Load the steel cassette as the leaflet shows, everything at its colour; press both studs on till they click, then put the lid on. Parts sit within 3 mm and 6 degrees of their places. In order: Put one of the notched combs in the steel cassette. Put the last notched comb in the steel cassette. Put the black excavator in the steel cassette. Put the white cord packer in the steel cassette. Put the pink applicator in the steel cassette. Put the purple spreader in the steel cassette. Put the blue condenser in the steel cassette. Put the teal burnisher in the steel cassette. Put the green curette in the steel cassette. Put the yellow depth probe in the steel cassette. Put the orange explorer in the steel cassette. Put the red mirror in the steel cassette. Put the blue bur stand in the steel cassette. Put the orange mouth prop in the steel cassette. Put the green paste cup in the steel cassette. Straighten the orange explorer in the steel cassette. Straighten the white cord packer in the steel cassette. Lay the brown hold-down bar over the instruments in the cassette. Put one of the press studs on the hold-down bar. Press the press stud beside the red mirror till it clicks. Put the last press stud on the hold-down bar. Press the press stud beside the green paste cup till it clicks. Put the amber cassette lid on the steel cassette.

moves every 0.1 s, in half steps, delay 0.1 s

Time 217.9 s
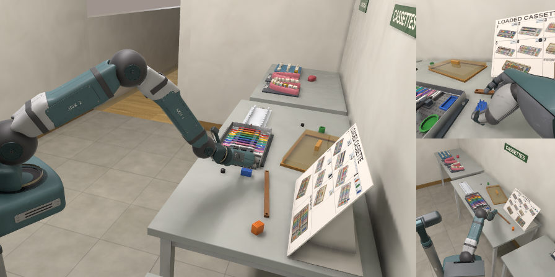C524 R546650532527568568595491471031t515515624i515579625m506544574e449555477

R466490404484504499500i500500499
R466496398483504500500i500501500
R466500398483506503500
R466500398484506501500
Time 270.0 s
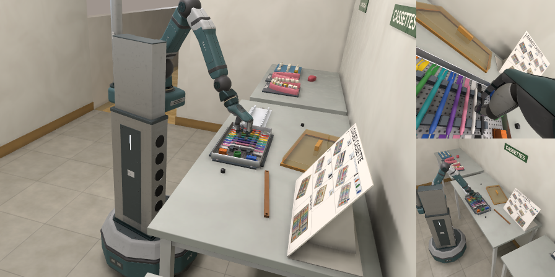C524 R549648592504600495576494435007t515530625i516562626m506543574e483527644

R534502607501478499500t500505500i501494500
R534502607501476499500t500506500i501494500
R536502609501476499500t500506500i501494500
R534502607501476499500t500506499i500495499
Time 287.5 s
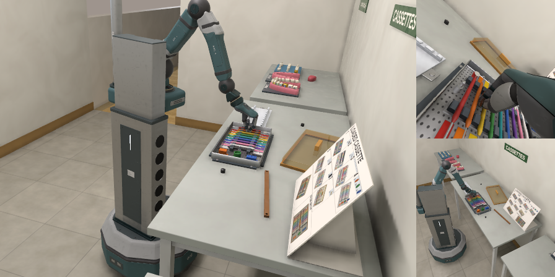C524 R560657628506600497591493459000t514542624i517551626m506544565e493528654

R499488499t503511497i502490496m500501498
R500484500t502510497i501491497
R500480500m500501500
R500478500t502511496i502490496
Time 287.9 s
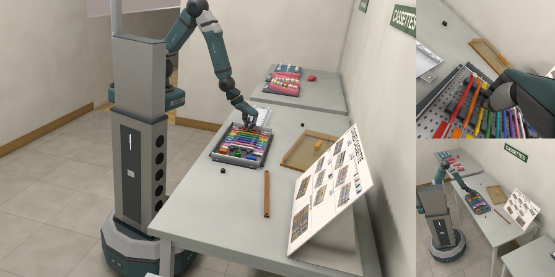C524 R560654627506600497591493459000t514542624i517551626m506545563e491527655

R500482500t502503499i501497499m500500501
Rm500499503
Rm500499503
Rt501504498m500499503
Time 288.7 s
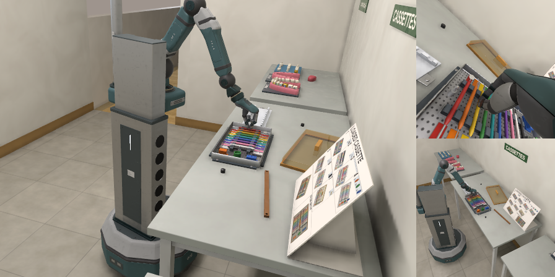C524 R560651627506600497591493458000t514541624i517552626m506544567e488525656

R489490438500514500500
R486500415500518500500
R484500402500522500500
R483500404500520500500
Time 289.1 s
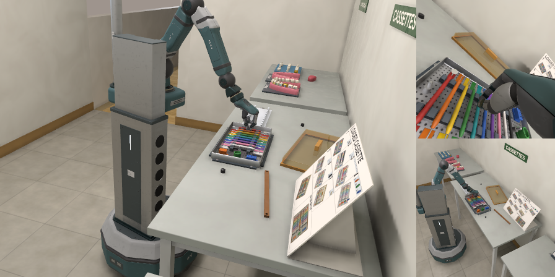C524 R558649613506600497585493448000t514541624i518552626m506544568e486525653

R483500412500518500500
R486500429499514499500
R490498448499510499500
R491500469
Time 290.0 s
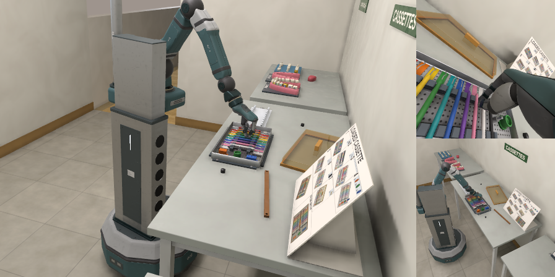C524 R554649594506600496577493437000t514541624i518552626m506544568e486527645

B485500513
Ri500498499 B471499526
B458499538
R500500500 B448498547
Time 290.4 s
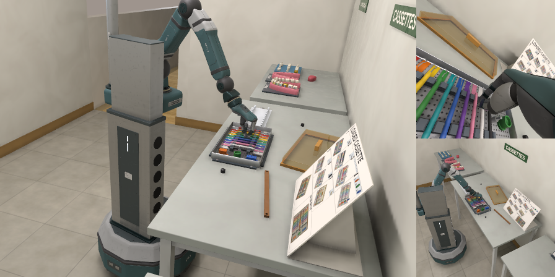C524 R553649594506600496581493441000t514541624i518552626m506544568e483527642

B440497553
B436497558
B435497557
R500500500 B437497556
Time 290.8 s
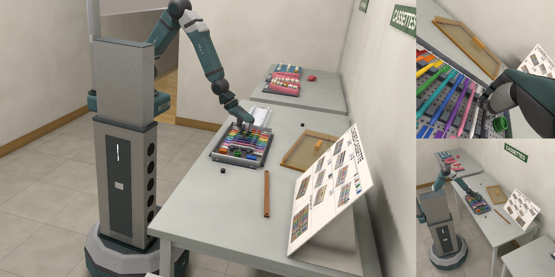C524 R549649590506600497589493454000t514541624i518552626m506544568e474527627

B443497551
B452498543
B463498532
B475499521
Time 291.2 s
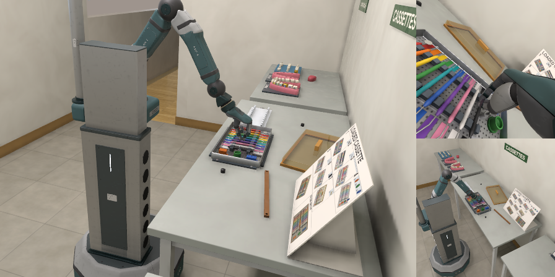C524 R547649586507600498594493467000t514541624i518552626m506544568e466527612

R500500500
hold
hold
hold
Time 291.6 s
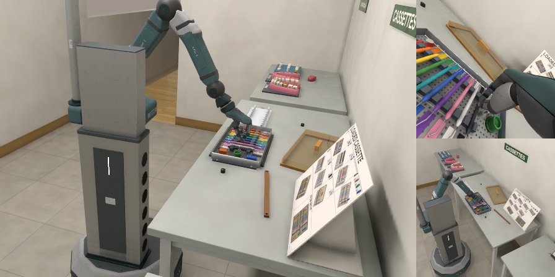C524 R547649585507600498595493470000t514541624i518552626m506544568e465527607

hold
hold
hold
R500512497500500500500
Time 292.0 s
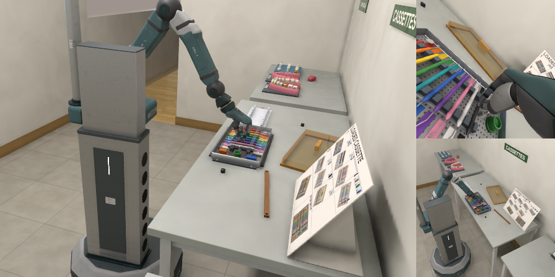C524 R547649585507600498595493470000t514541624i518552626m506544568e465527607

R501524496
R503534497
R501534499
R499528499
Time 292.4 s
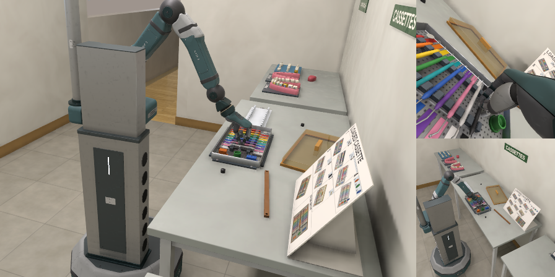C524 R547654584507600498595493469000t514541624i518552626m506544568e468530606

R499522499
R499516501
R501510501t501502499
R501504504
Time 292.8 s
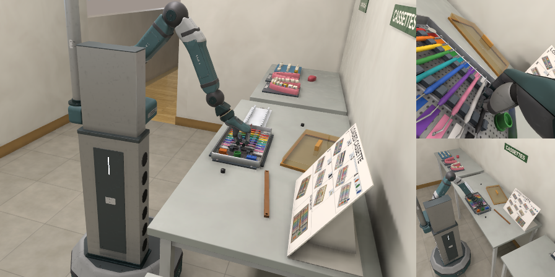C524 R547658584507600498595493469000t514541624i518552626m506544568e471532605

R501500507
R500498506
R501496504
R501494501
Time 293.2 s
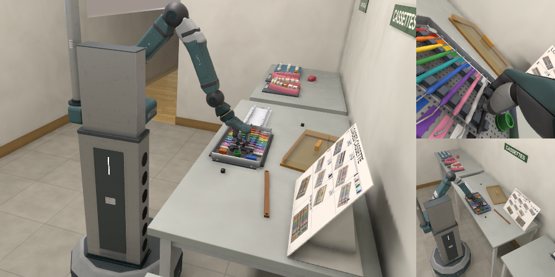C524 R547658585507600498595493470000t514541623i518552626m506544568e472532605

R501492501
R499494499
R499496496
R499496496
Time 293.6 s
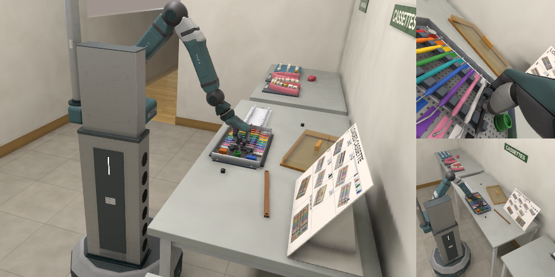C524 R547657585507600498595493470000t514541623i518552625m506544568e471532605

R500492497
R499486499
R500482500
R500476500
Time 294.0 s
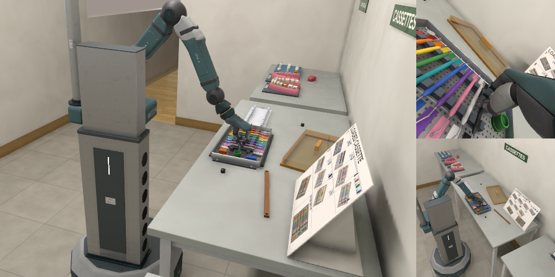C524 R547655584507600498595493469000t514541623i518552625m506544568e470531605

R500472500
R499480499
hold
hold
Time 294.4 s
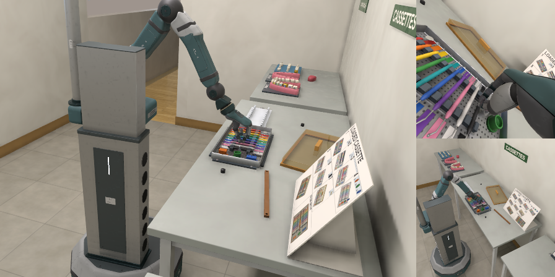C524 R547651584507600498595493469000t514541623i518552625m506544568e466528606

Rt500503499
R500500503i501496499
Rt500497501i499504501
R500500500t500482503i498522503m500500502
Rt499465503i498542501m500500504
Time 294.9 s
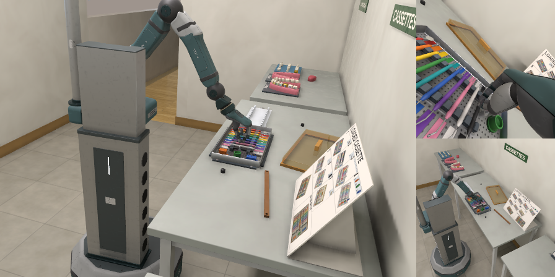C524 R547651584507600498595493469000t514540624i518552626m506544568e466528606

Rt501453499i499544498m500500506
Rt501461497i499534496m500499504
Ri500519495m500500503
Rt501489497
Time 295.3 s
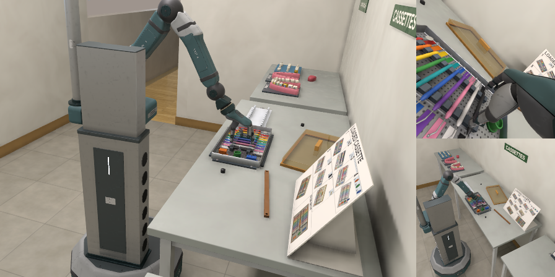C524 R547651584507600498595493469058t514497625i516598626m506544573e466528606

hold
Ri500501500
Ri500499501
Rt500500501i500499501
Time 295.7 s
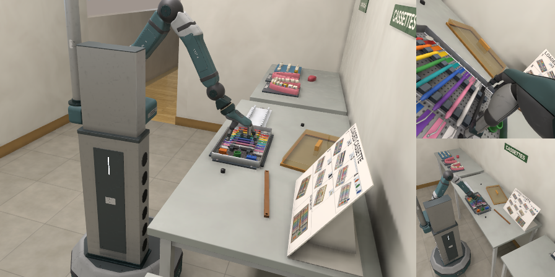C524 R547651584507600498595493469073t515487622i516607623m506544574e466528606

Rt500501501
hold
R510500504t500515502i499489502
R525502511501496501500
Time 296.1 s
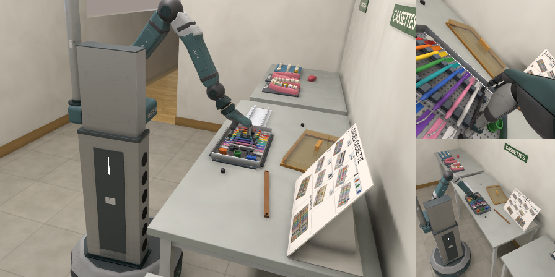C524 R547651584507600498595493469073t515487623i516606624m506544574e466528606

R548504520500494503500t500513501i500488501
R569506530501490504500t500508501i500489494
R588508539501488504500t500504500i500490490
R599508545501488504500i501488483
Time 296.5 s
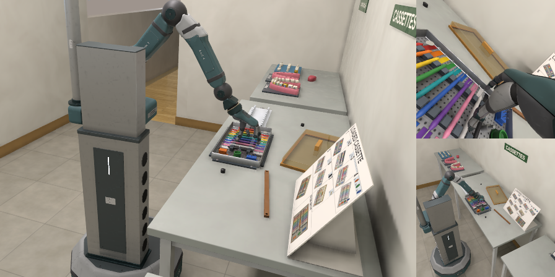C524 R556651588505600499596495474051t515502625i515591625m506544574e471532607

R599508545501488504500t500499497i501490486
R593508542501488504500t500503495i501490492
R578506535500492503500t500509488i501490498
R555504527501494501500t500512483i501490500
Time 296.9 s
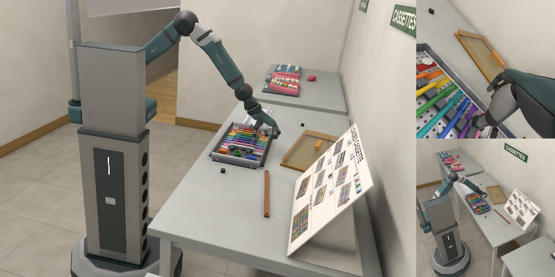C524 R576653596501600500598499482041t515504624i516576608m506544574e483541609

R533500515t501510486i501495500
R513500507t501509492i501496500
R503500503t501509497i500498500
Ri500499499
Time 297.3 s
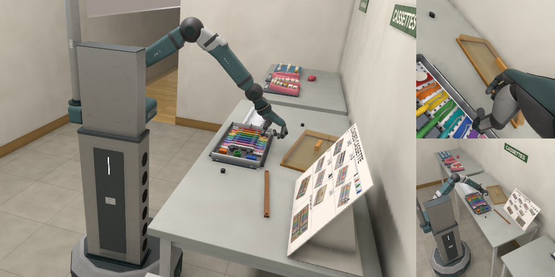C524 R584654599500600500599500485023t516518607i517568608m506544574e487546611

Rt500501499i500497499m500500499
Rt500501500i500499500m500499500
Rt501503500m500499500
Rm500500501
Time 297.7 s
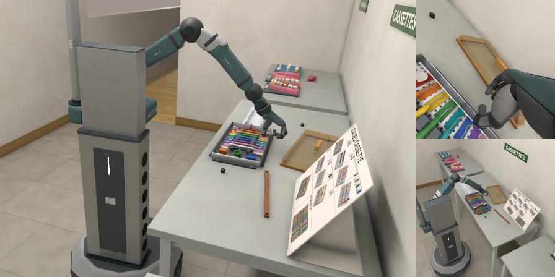C524 R584654600500600500599500485016t517523606i518565608m506543574e487546611

Rt500502500 B498500499
Rt500501499i500498499m500501499 B491500499
Rt500502500i500501500m500501500 B480500498
Ri500501500 B469500495
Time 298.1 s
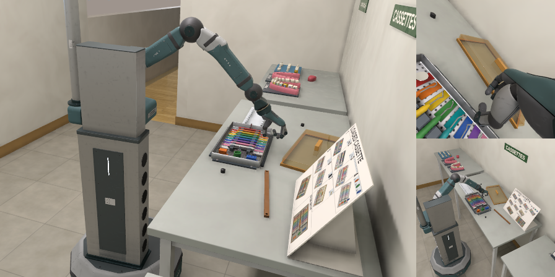C524 R584654600500600500599500485012t517527606i518565608m506544574e487546610

Ri500501500 B459501490
B451501489
Rm500499500 B444501490
B437502492
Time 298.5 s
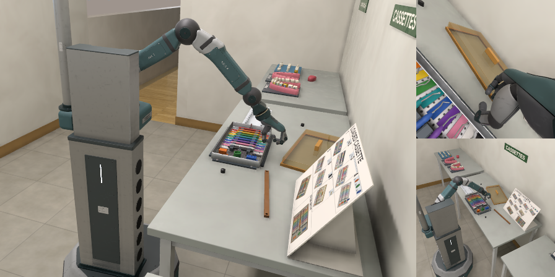C524 R580654581500600500599500485011t517529606i518566608m506544574e483546594

B433502492
B430502493
B429502495
B429502496
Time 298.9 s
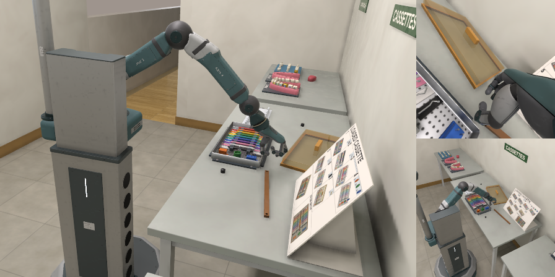C524 R573654551500600500599500484011t517529606i518566607m506543574e477546567

B432502498
B436502499
B442502500
B449501501
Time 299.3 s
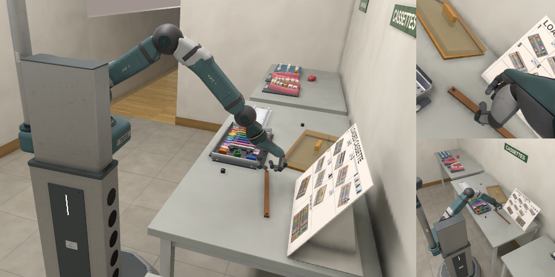C524 R566654522500600500598500482011t517529606i518566607m506543574e471546538

B457501502
B466501502
B476501501
B488501502
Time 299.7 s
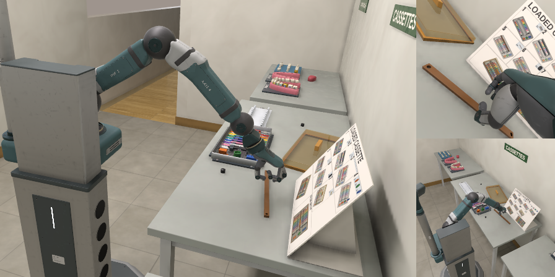C524 R562654505500600500598500482011t517529606i518566607m506543574e466546520

hold
hold
hold
hold
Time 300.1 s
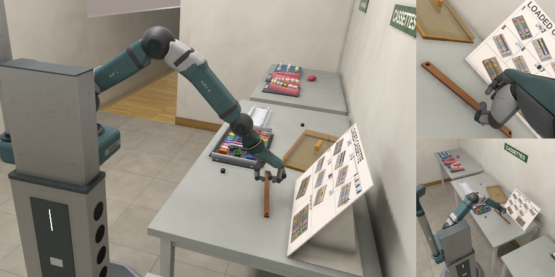C524 R562654505500600500599500483011t517529606i518566607m506543574e465546517

hold
hold
R500514508 B500500500
R501528516500498500500
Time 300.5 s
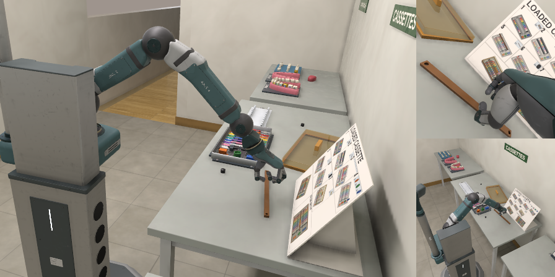C524 R562654504500600500598500483011t517529606i518566607m506543574e465546517

R503544514
R501548507
R500544503
R501530501
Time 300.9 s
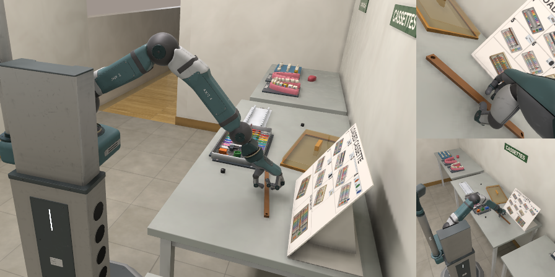C524 R562663507500600501599500484011t517529606i518566607m506543574e469550517

R500516500
hold
hold
Rt500505500i500496501
R500500500500500500500
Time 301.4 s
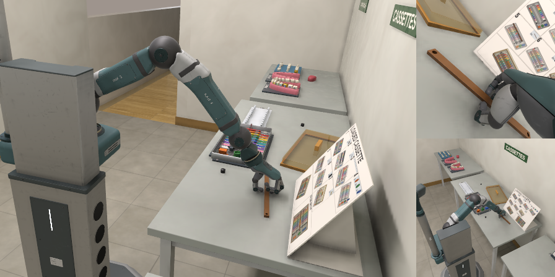C524 R562666507500600501599500484011t517529606i518566607m506543574e470552517

Ri500495500
Ri500495500
Rt500498500i500499500
Rt500499499i500498499m500500498
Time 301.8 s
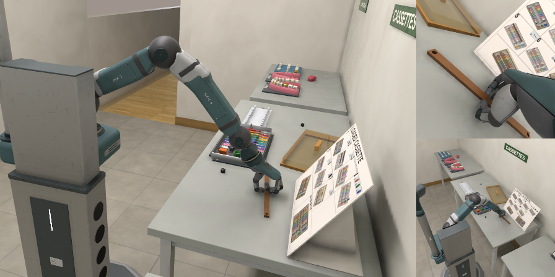C524 R562666507500600501599500484004t517533607i518561608m506543574e470552517

Ri500499499m500500497
Rt500502499i500498499m500500497
Rm500500497
Rm500500497
Ri500498500
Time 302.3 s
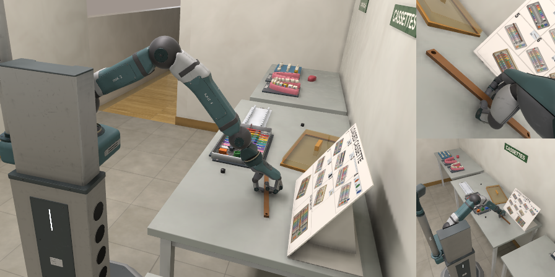C524 R562666507500600501599500484005t517532606i518560607m507543570e470552517

R500498500m500501498
R500484500
R496468501
R477450503
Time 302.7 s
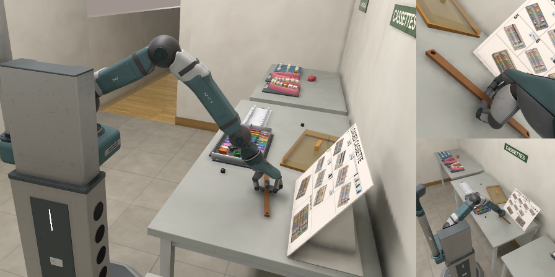C524 R562664507500600501599500484005t517532606i518560608m507544568e470552517

R453444504
R425458507500502497500
R401476509
R390488512500502497500
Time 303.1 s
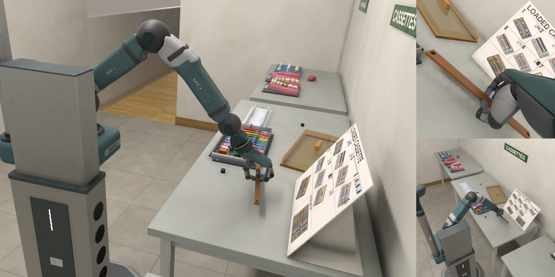C524 R551655508502600501599498483005t517533606i518560608m507544568e461541519

R390488512
R397490510
R411492507500500500500
R432494506
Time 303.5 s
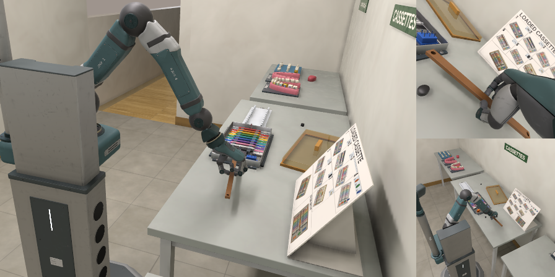C524 R529652511503600500598497482005t517533606i518560608m507544568e449530520

R453496504500500500500
R476498501
hold
Rt501502500i501497499
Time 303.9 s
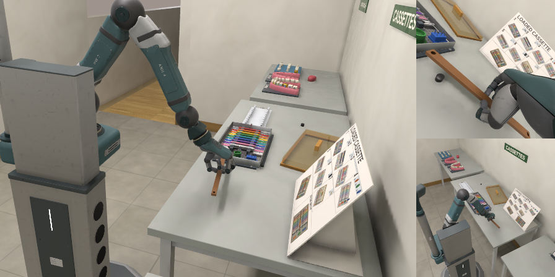C524 R520652511504600500598496482005t517533606i518560608m507544568e442526521

hold
hold
B504500500
B512500499
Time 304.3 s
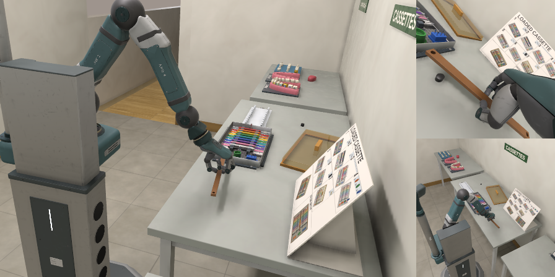C524 R520652511504600500598496482005t518532607i519560608m507544568e442526521

B522500497
B532500494
B540500492
B547499492
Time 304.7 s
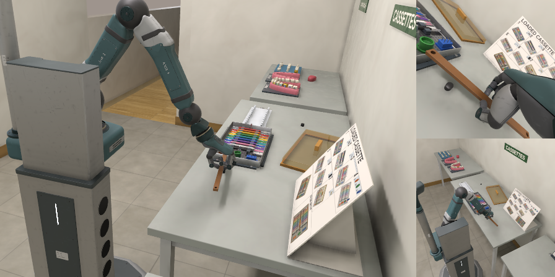C524 R523652521504600500598496482005t518532607i519560608m507544568e444526529

B553499491
B560499492
B565499493
B569499492
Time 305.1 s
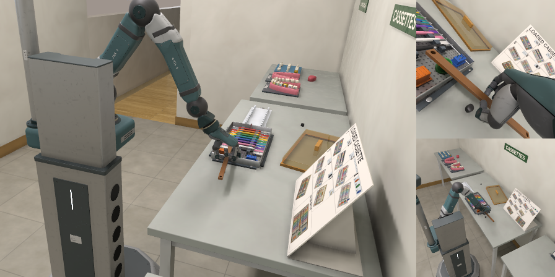C524 R529652540504600500598496479005t518532607i519560608m507544568e450526549

B571499492
B573499492
B574499492
B573500492
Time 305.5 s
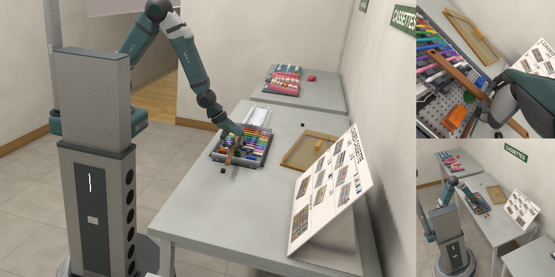C524 R537652565504600500597496477005t518532607i519560608m507544568e458526576

B570500492
B567500491
B562499491
B557500493
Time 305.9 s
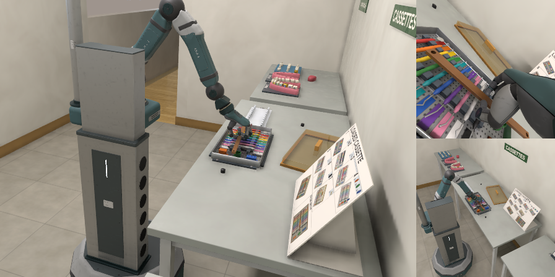C524 R546652590504600500597496474005t518532607i519560608m507544568e468526603

B550500494
B543500495
B535500495
B527500497
